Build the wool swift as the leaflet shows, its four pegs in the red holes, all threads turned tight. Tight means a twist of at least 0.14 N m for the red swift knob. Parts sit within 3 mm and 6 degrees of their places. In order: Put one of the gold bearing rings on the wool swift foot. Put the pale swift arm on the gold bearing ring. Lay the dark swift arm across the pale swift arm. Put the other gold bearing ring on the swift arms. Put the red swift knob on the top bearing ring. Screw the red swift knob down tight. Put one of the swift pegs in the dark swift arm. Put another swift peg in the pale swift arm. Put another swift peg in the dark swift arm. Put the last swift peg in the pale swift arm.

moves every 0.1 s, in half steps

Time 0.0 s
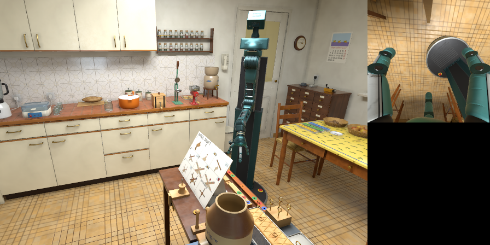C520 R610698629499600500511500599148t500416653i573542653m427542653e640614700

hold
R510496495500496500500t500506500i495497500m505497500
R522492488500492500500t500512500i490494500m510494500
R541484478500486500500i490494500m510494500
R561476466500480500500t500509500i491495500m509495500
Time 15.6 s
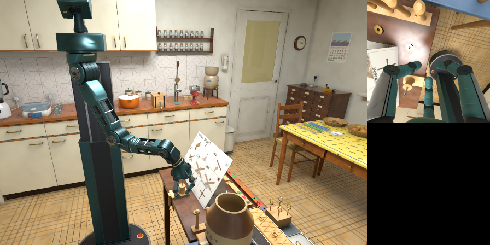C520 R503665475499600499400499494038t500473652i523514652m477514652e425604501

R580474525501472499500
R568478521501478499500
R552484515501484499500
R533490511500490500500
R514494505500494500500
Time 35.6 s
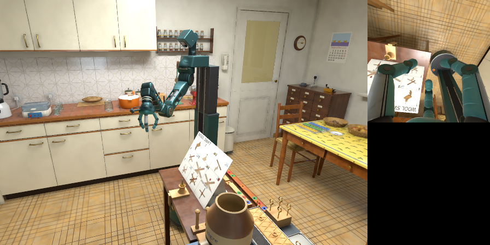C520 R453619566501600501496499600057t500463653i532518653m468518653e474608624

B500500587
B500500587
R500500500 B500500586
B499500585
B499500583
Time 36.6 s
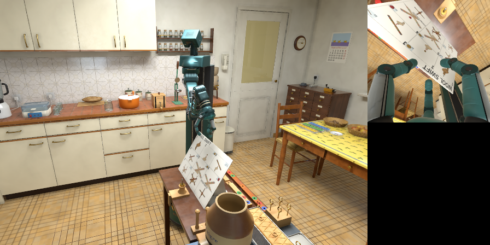C520 R540619548500600501441499580057t500463653i532518653m468518653e524608607

B500500559
B500500553
B500501547
R497500500 B500501540
B499501534
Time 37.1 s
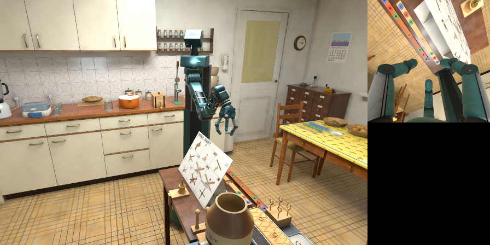C520 R567618553500600501426500568057t500463653i532518653m468518653e541608608

B499501527
B500501520
R499500499 B500501513
R497500497
hold
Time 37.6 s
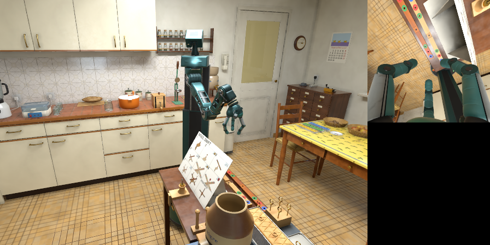C520 R577618556500600501422499563057t500463653i532518653m468518653e547608610

hold
hold
hold
hold
R499516499 B500500500
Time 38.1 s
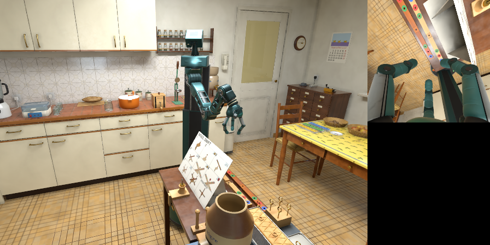C520 R576618556500600501422500563057t500463653i532518653m468518653e547608610

R496534499
R494558497
R494574497500502500500
R493590496
R493598496
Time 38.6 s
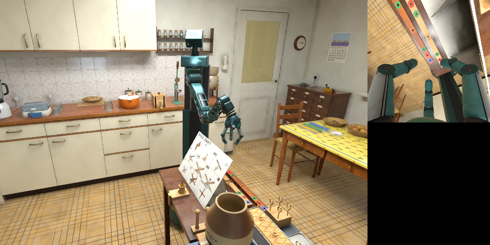C520 R575637555500600501423499563057t500463653i532518653m468518653e544617615

R493602496499502501500
R491602495
R491602495499502499500
R490600496499502499500
R491590498
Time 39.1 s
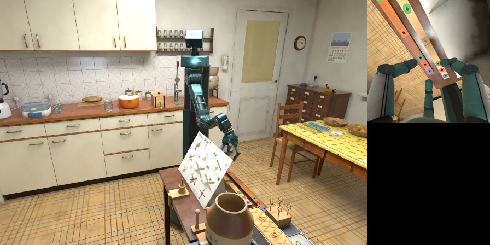C520 R573664554500600501424499565057t500463653i532518653m468518653e540626624

R494576497
R497554497
R499536499499502499500
R499518499
hold
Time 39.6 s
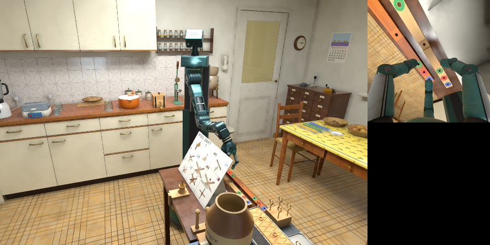C520 R572675554500600500424500565057t500463653i532518653m468518653e538629627

hold
hold
R501504501
R501516501e501518501
R499534501e500536500
R499546501e500546500
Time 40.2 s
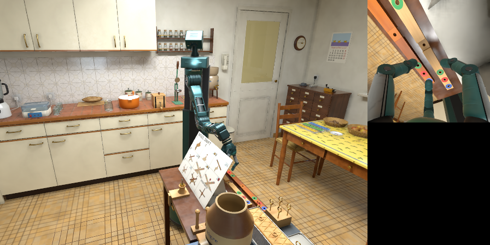C520 R572679554500600500424500565057t500463653i532518653m468518653e538633627

R499550499e500544500
R501550499e500542500
R500540500e501540499
R500522500e501534499
hold
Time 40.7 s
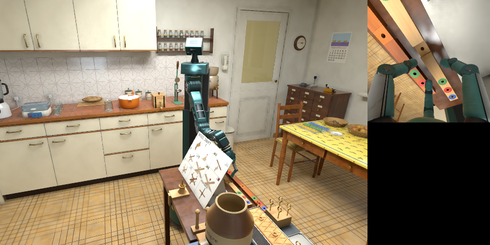C520 R572690554500600500424500565057t500463653i532518653m468518653e538644627

hold
hold
hold
hold
R501514501
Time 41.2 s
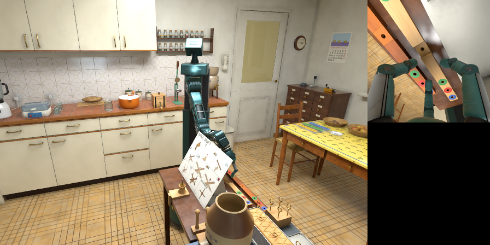C520 R572690554500600500424500565057t500463653i532518653m468518653e538644627

R503526503499498501500
R503532503
R501530501
R501526499500500500500
R500518500
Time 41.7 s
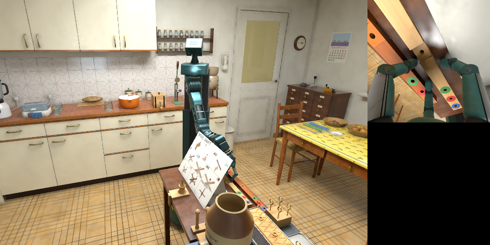C520 R572697554499600500424500565057t500463653i532518653m468518653e538645628

R500508500
hold
hold
Rt500504500i497498500m503498500
Rt500506500i495497500m505497500
hold
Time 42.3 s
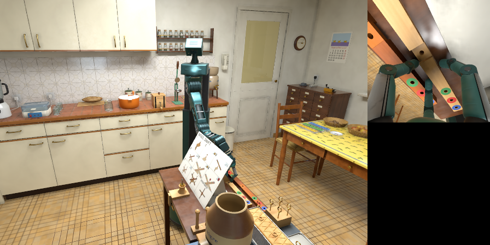C520 R572698554499600500424500565049t500468653i529517653m471517653e538645628

Rt500506500i495497500m505497500
Rt500506500i495497500m505497500
Rt500506500i495497500m505497500
Rt500501500i499500500m505497500
Rt500500499m506497499
Rm506496499
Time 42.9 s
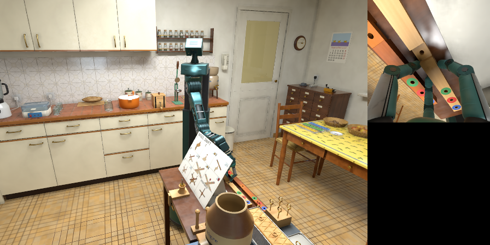C520 R573698554500600500424500565040t500472653i527515653m477513653e538645628

Rm506496499
Ri498499499m502499499
Rt500510497i486492494m512493494
Rt500519492i474485487m523487486
Rt500524488i467481480m531482479
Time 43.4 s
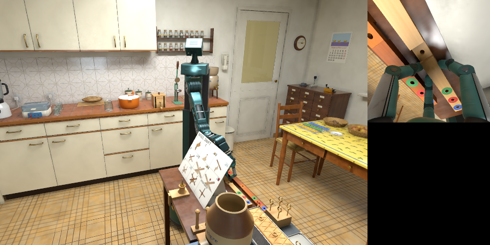C520 R572698554499600500424500565030t500481650i527516653m484509651e538645628

Rt500514494i474485487m521488488
Rt500508496i474485488m516491490
Rt500505498m514492492
hold
hold
hold
Rm514492491
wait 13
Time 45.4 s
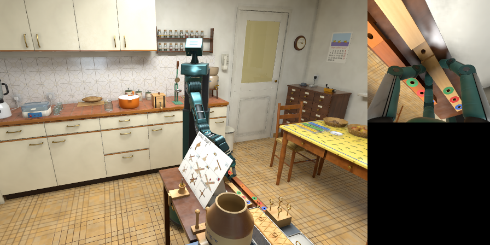C520 R572698554499600500424500565025t500485648i529517653m487507649e538645628

R500486500
R500472500
R500456500
R500446500
R500442500t500508496i470483485m516491489
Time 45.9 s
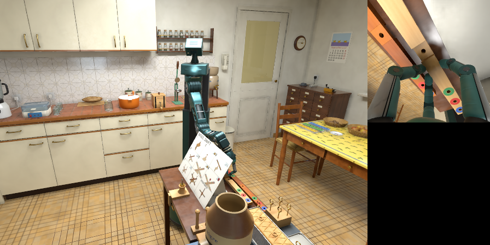C520 R572690554499600500424500565026t500485648i529517653m488507649e539644627

R500448500t500510495i467481483m519489487
R500460500t500512493i465480480m521488484
R500470500
R500484500m521488485
hold
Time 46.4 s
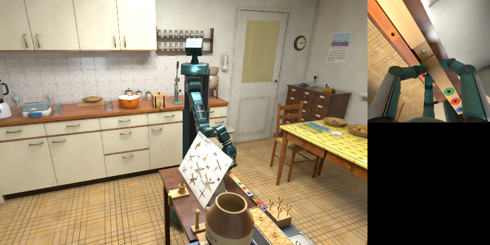C520 R572680554499600500424500565024t500487647i529517653m488507649e539643625

Rt500509495
hold
hold
R500480500
R500460500
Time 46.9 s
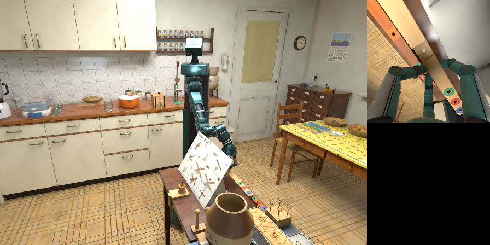C520 R572678554499600500424500565024t500487647i529517653m488507649e539642625

R500434500
R501418501499502499500
R503404500
R501400501
R501396501497500500500
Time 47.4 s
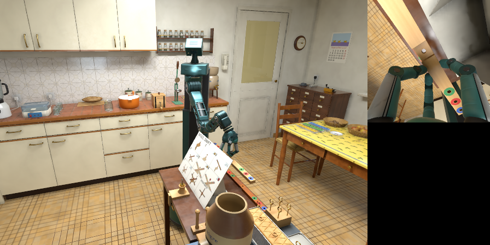C520 R573655554500600499424501565023t500488647i530517653m489507649e542636619

R501398501
R499398501
R493400499500502500500
R480402492499502499500
R464410486
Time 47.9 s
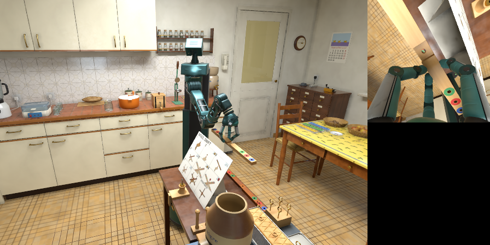C520 R570629553501600497425503566023t500488647i530517653m489507649e544623609

R440432480
R419456473497500500500
R408480467
R405494468
R405506468500502500500
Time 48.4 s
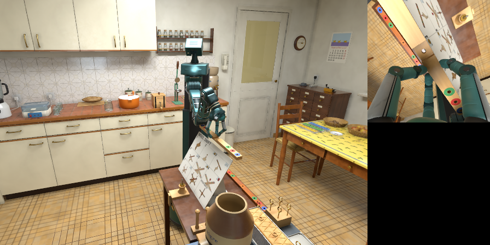C520 R548621545501600496425503566023t500488647i530517653m489507649e532615601

R408516467
R411532470
R414544470497500500500
R419554473
R425560475
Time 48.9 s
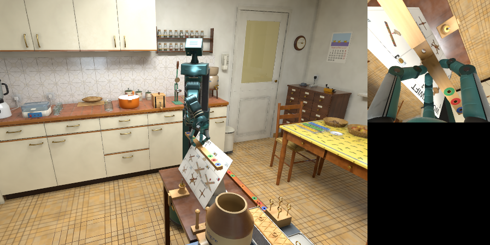C520 R525632537501600495425504566023t500488647i530517653m489507649e517617602

R430566476
R432572476
R437574477
R440576480
R445578483
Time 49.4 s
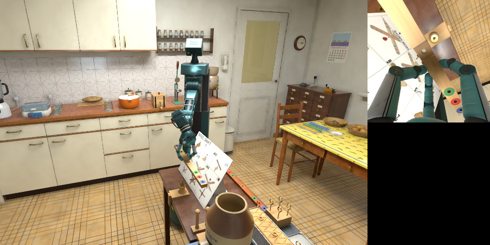C520 R508652531501600496425504566023t500488647i530517653m489507649e508620605

R454578485
R468568490499500501500
R481556494
R491542498
R496530499
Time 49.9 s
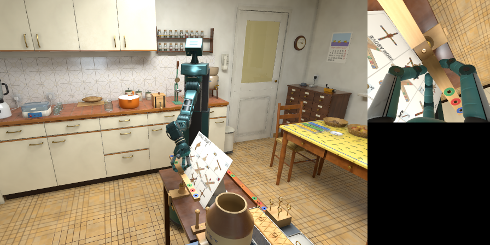C520 R502668529501600496425504566023t500488647i530517653m489507649e504622607

R497514500
hold
hold
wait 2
R504502501
R504506501497500500500
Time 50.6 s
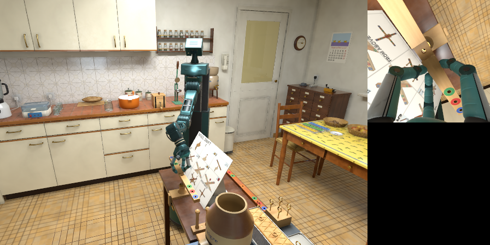C520 R502669529501600495425504566023t500488647i530517653m489507649e504623607

R503512503
R501516501
R500518500
R500520500
R499528501
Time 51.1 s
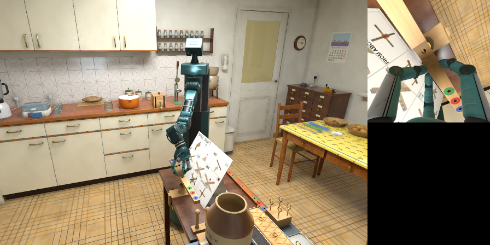C520 R502673530501600494425504566023t500488647i530517653m489506649e504624608

R500534500
R500532500
R500528500
R500522500
R500518500m517490487
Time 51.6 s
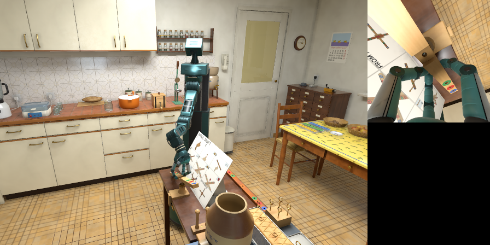C520 R502679529501600493425505566020t500491644i531518653m492505648e505625609

hold
R499512501
hold
hold
R499512501500500497500
R499510501497500497500
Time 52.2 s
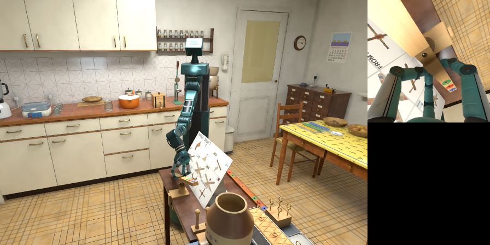C520 R502679529501600491425507566019t500492644i531518653m492505647e505626609

R499508501493500496500
R497506503487500494500
R497506503481500491500
R497506503478500491500
R499508504476500491500
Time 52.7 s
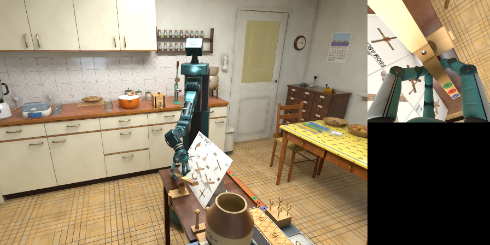C520 R502679530507597476426521564020t500491645i531518653m492505647e504634617

R499508504474500490500
R497508503474500490500
R497508503476500491500
R497508503478500491500
R499508501481500491500
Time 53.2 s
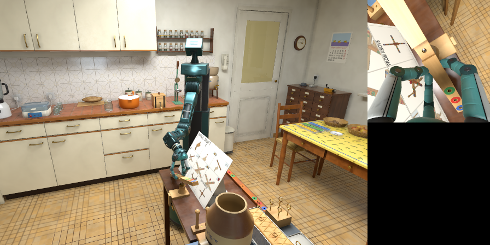C520 R502679530515588455429541557020t500491645i531518653m492505647e504643627

R499508501487500494500
R497506500491500498500
R499506499
hold
hold
R500502500503500500500
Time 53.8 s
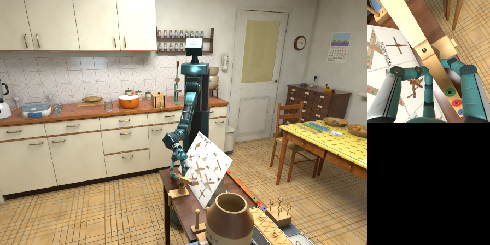C520 R502679530516585450429545555020t500491645i531518653m492505647e504646630

R499498501506500500500
R499494501510500501500
R499492501513500504500
R500488500514500505500
R500486500516500506500
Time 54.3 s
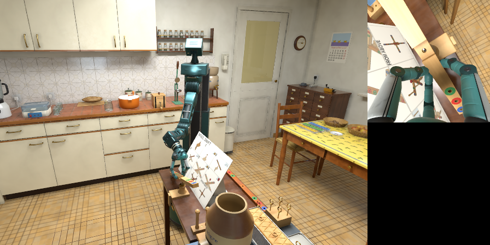C520 R502678530514590459428537559020t500491645i531518653m492505647e503643626

R501486499520500508500
R503486497523500507500
R501486496523500507500
R501486496523500507500
R503486497520500508500
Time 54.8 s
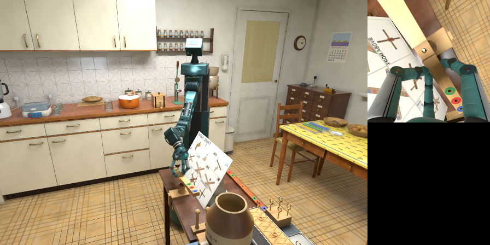C520 R502676530507597479426520565020t500491645i531518653m492505647e504634616

R501488499519500506500
R501490499517500505500
R501492496514498505500
R501494496509498505500
R500494497504500504500
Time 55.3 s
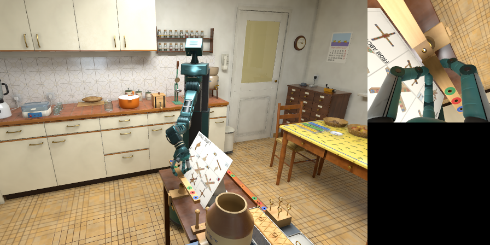C520 R502674530502600493425506566020t500491645i531518653m492505647e504625609

R500496500
hold
hold
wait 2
R500498500500500500500
R501498501503500500500
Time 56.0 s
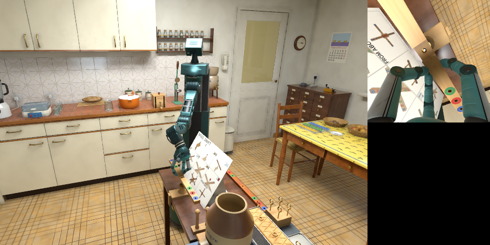C520 R502673530501600494425505566020t500491645i531518653m492505647e504625609

R501500501
R500504500501500501500
R500508500
R500508500
R500510500
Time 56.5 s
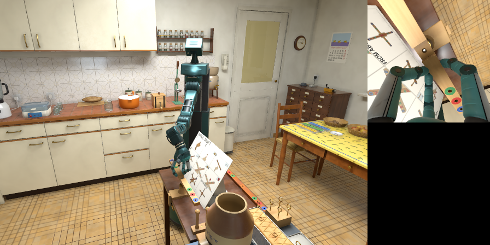C520 R502675530501600496425503566020t500491645i531518653m492505647e505624608

R500510500
R500512503
R501512501
R500512500
R500510500
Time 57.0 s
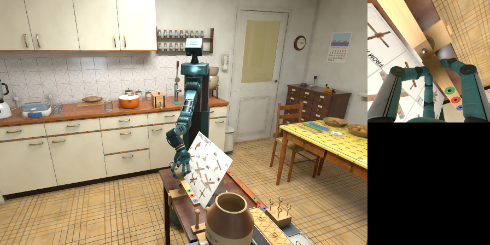C520 R502678530501600496425503567019t500491645i531518653m492505647e505624608

R500508500
R501510501
R501510501
R500510500
R500508500
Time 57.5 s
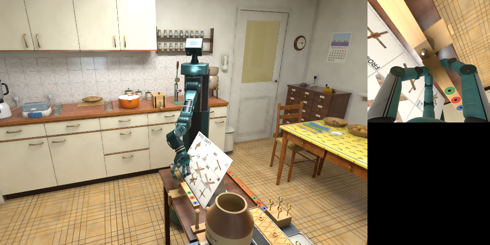C520 R502681530501600496425503567019t500491645i531518653m492505647e505624608

hold
hold
hold
R500500500t500501499i465480483m513493491
Rt500490504i479488492m499501499
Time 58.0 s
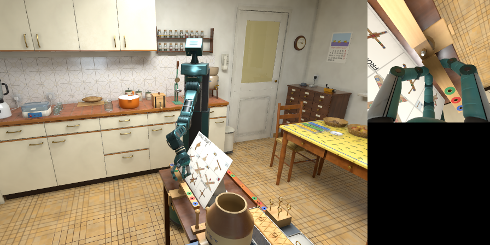C520 R502681530501600496425503567020t500491645i531518653m492505647e505624608

Rt500477507i495497498m481511505
R501500501t500476507i502501499m475514505
Rt500475504m474515504
R501500501t500488502i505503500m480511502
Rt500495501i502501500m494504501
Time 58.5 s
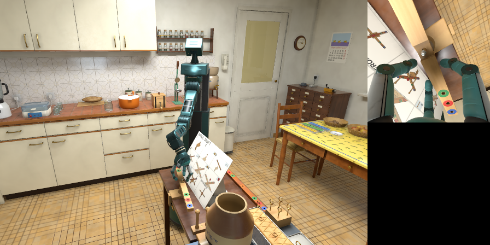C520 R502681530501600496425504567061t500461652i533519652m465520652e505625608

Rm501499500
Rt500501500
hold
hold
R500482500t500502499i499499500
